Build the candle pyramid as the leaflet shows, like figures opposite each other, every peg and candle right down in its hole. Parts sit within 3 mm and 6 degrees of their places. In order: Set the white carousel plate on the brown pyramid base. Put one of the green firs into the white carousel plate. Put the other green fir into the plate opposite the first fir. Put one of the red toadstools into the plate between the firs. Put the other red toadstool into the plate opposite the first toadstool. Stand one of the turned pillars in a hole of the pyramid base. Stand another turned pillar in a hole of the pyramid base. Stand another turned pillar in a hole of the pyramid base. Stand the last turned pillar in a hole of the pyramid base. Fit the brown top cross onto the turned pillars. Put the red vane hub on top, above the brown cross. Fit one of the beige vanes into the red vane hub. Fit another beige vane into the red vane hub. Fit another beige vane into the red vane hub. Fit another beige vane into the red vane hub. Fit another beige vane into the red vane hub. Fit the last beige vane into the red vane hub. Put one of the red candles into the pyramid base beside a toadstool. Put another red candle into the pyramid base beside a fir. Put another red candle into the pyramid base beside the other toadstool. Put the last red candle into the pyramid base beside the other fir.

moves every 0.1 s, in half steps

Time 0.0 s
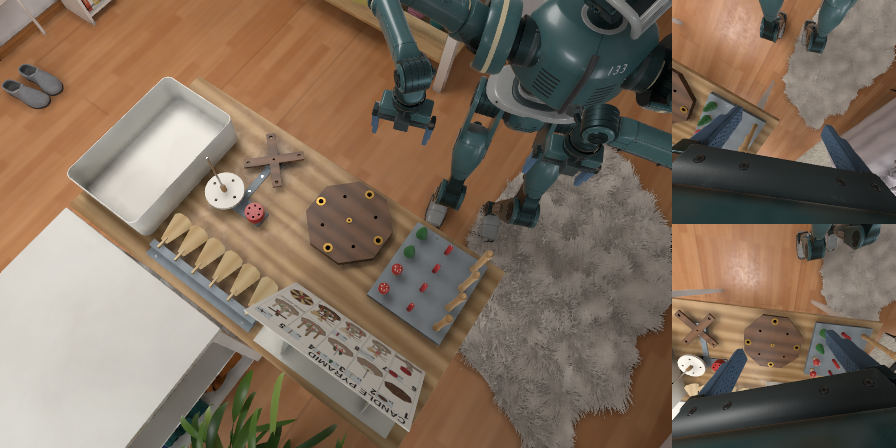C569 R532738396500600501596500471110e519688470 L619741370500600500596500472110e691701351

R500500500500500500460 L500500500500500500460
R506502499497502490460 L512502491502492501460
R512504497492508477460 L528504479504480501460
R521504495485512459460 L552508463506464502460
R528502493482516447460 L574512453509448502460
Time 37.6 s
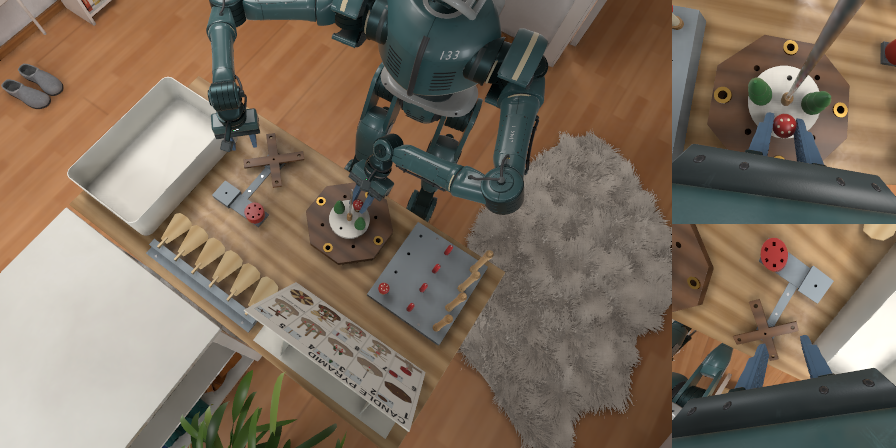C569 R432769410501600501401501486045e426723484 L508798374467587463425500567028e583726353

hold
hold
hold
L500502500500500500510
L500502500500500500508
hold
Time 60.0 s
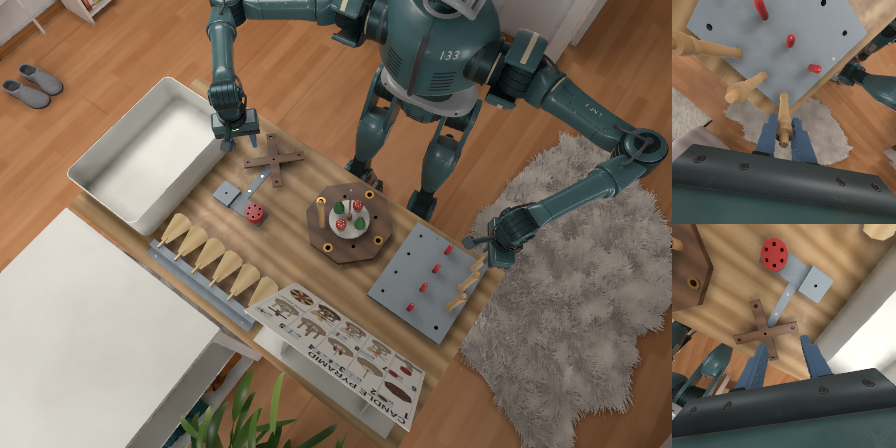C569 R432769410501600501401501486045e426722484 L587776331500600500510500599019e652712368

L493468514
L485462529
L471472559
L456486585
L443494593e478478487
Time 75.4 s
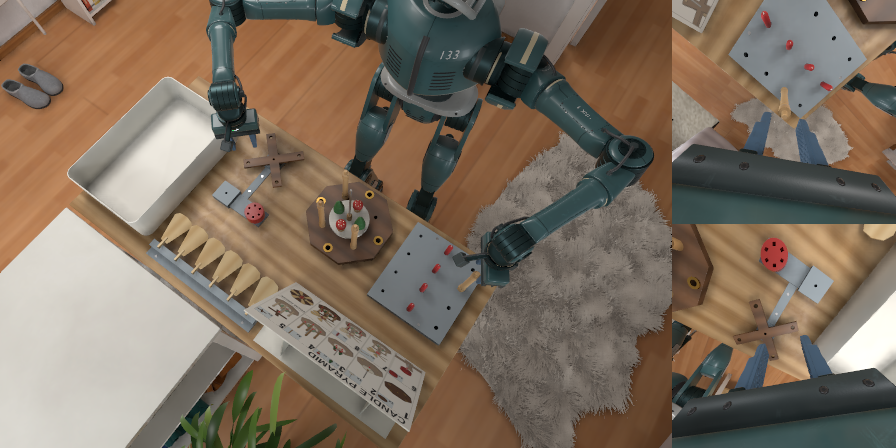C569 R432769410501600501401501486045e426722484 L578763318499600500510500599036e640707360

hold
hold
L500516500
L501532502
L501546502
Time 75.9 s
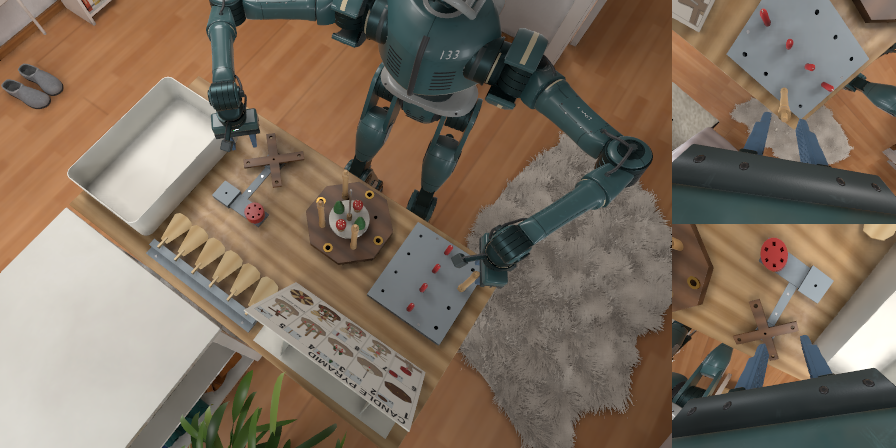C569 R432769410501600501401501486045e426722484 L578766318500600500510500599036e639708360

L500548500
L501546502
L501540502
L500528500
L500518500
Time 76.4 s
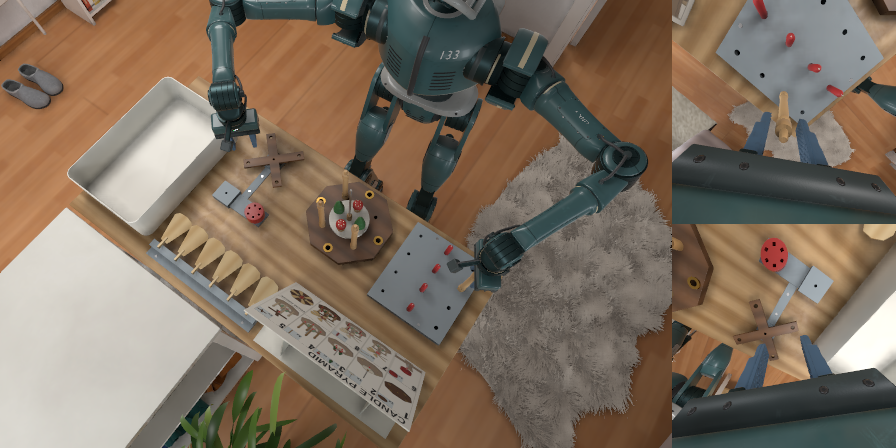C569 R432769410501600501401501486045e426722484 L578777318500600500510500599036e639712359

hold
hold
L498500501500500503464
hold
L500500500500500500500
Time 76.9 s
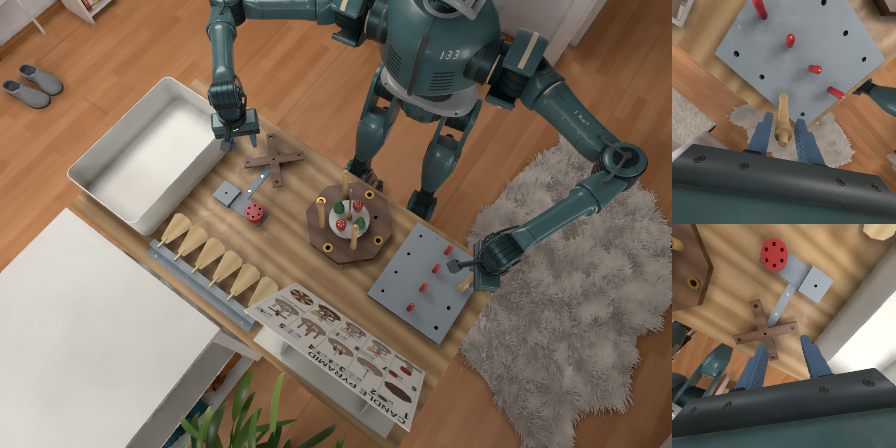C569 R432769410501600501401501486045e426722484 L578778318499600500510500599031e640713360

hold
hold
hold
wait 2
L500492500
L500486500
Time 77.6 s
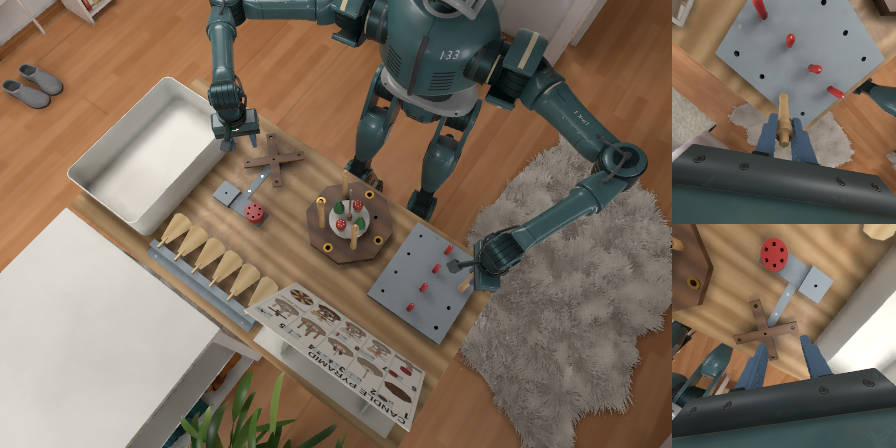C569 R432769410501600501401501486045e426722484 L578777318499600500510500599019e640712359

L500480500
L498476501
L494466508
L485458523e497478503
L467462547
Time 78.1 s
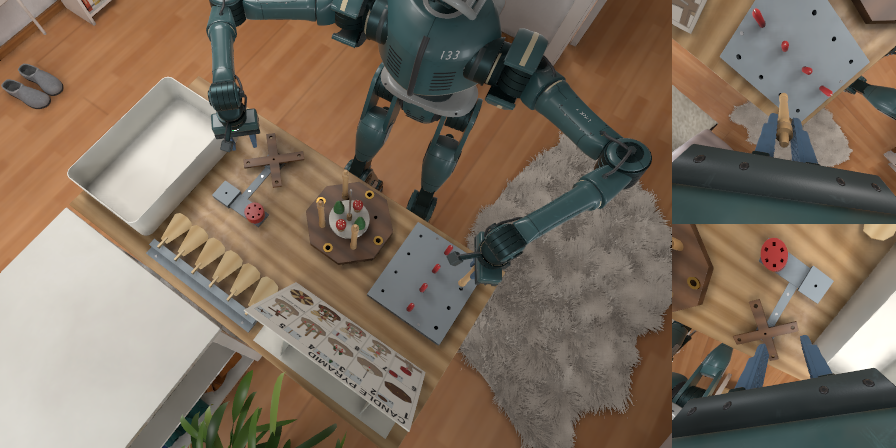C569 R432769410501600501401501486045e426722484 L576770320499600500510500599019e640709360

L450472571
L444480582
L442480583
L437484583
L433488581e451476486
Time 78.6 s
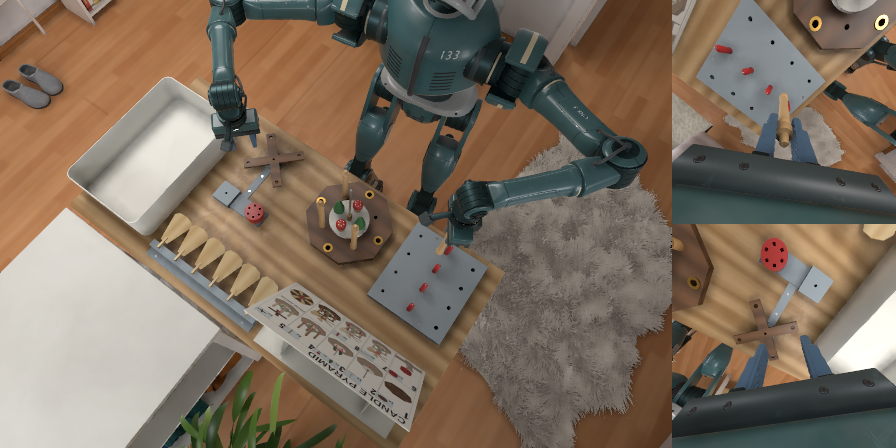C569 R432769410501600501401501486045e426722484 L560763343499600499510501599019e635705359

L429494574e440474485
L425498569e432478485
L421504565e420484484
L417510563e412488486
L413514558e407492490
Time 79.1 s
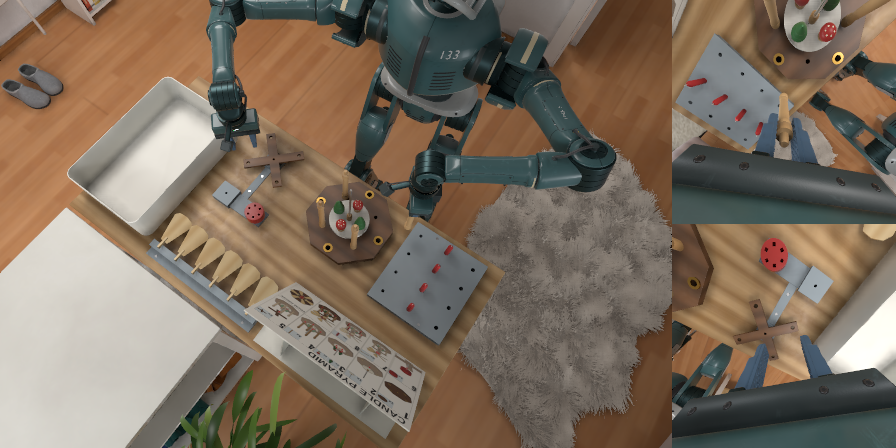C569 R432769410501600501401501486045e426722484 L539764360500600500510500599019e616700355

L412516554e404496495
L418516549
L429518543
L452524527
L476528515
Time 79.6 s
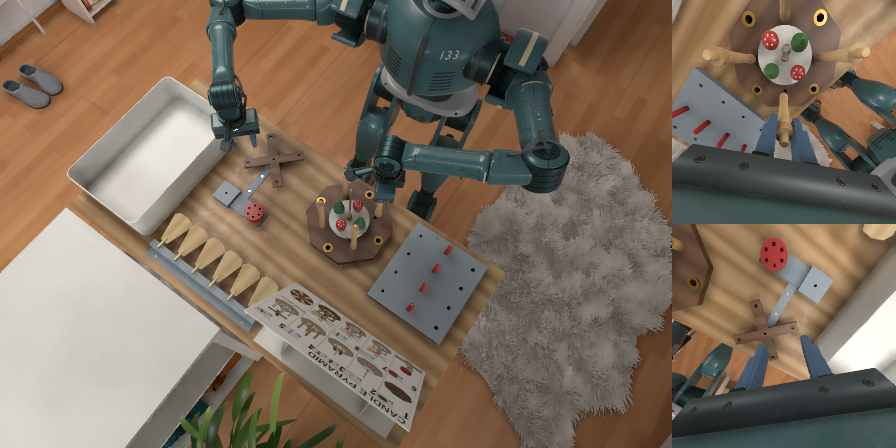C569 R432769410501600501401501486045e426722484 L522769370500600500510500599019e594700354

L493518504
hold
L500500500
hold
L500502500
L501506502
L500512503
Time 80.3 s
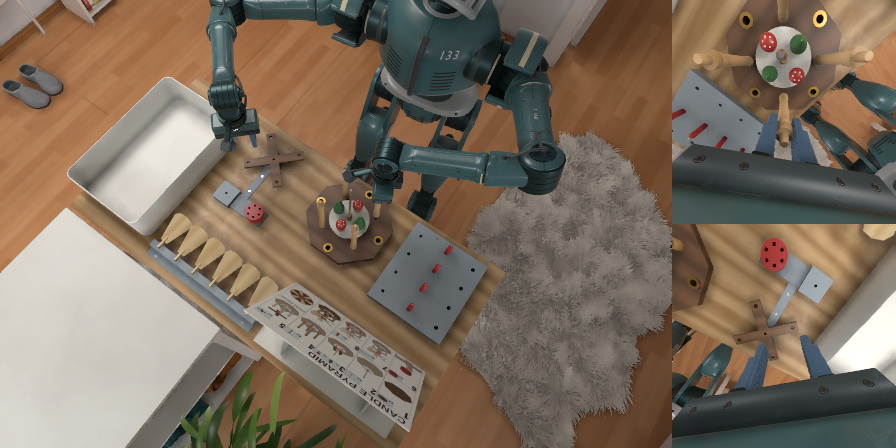C569 R432769410501600501401501486045e426722484 L521771371499600500510500599019e593701354

L500514503
L500512500
L500512500
L500514500
L501518502
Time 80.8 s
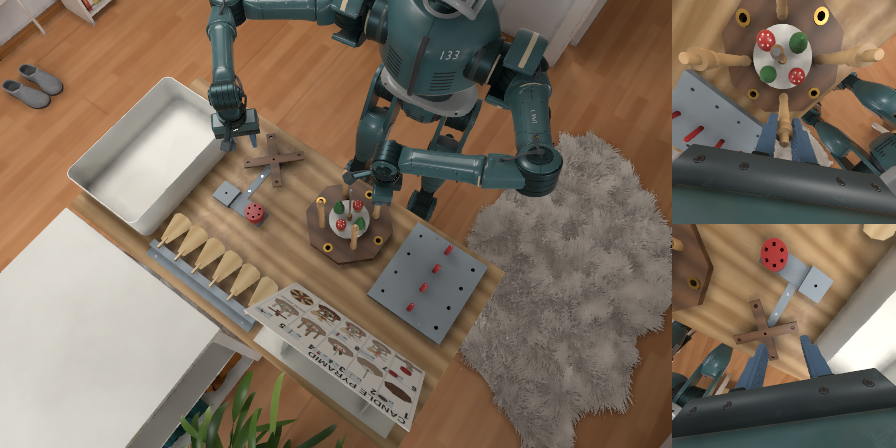C569 R432769410501600501401501486045e426722484 L521775371499600500510500599019e592703354

L501522502
L500516500
hold
hold
R506516510 L500504500502502499513
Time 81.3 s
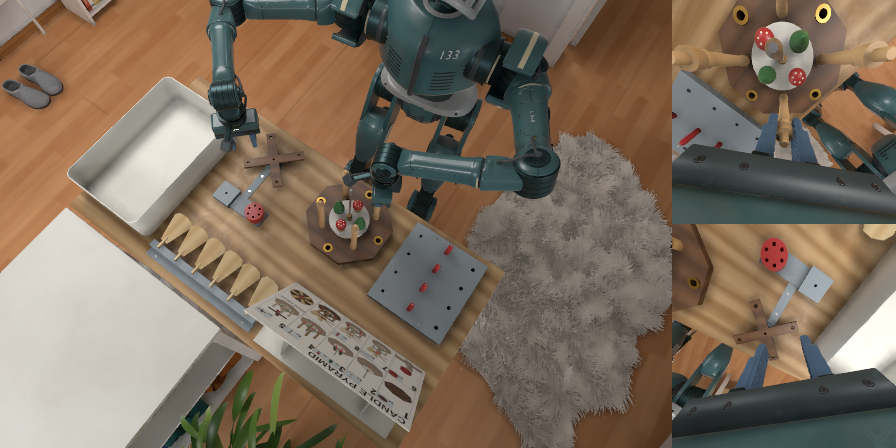C569 R432769410501600501401501486045e426722484 L521778371499600500510500599019e592705353

R513532521 L500500500
R521552534 L500480500500500500500
R528566545 L500458500
R533576551 L503440497500500503500
R534580552 L506432492501500507500e531468505
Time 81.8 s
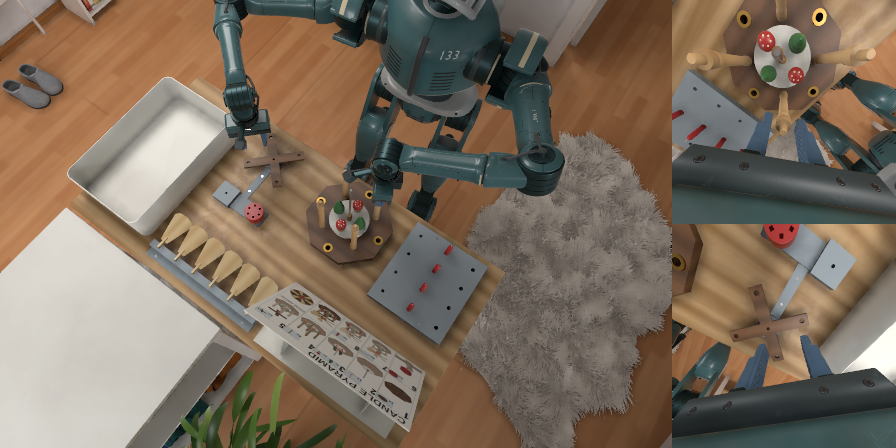C569 R438783419501600501401501487045e427726493 L522771371499600500511500599032e593702354

R533576551500498500500 L523442475505504522500e580486498
R530570548 L540460458510508539497e631516493
R524552535 L552476447513508549500
R517536523 L554480446513508552500
R508518512 L554482446513510552500
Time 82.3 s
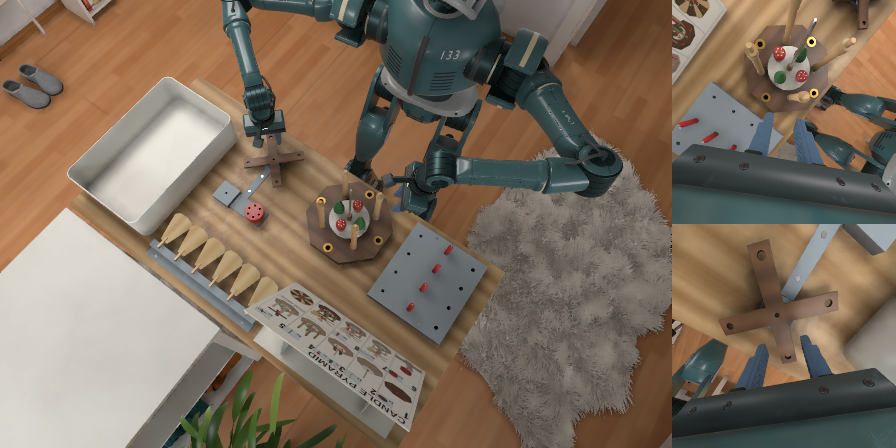C569 R445799429501600501401501486045e428728500 L532760361465593509517497598029e625707355

L555482445511510553500
R500500500 L555482445513510552500
L557480443513510552500
L555478445512510551500
L555480448510508549500
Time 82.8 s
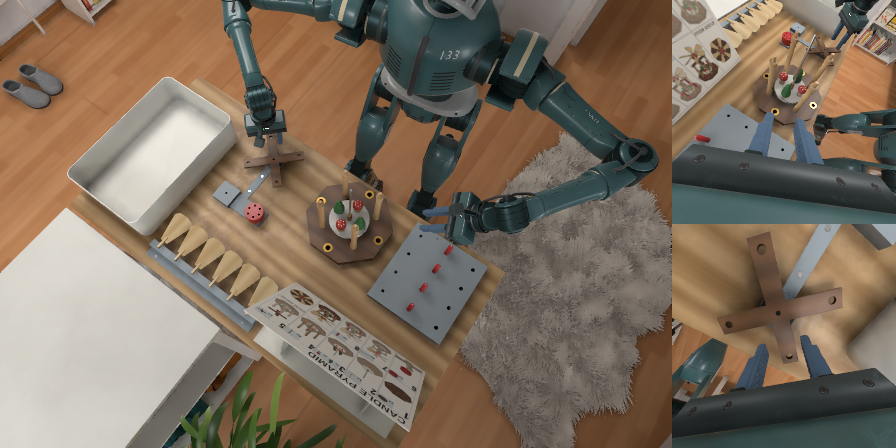C569 R445800430501600501401501486045e428728501 L547755346428566523528497596029e653721367

L543482458508506540500
L532486470505504530500
L514492485503504516500
L505498496
hold
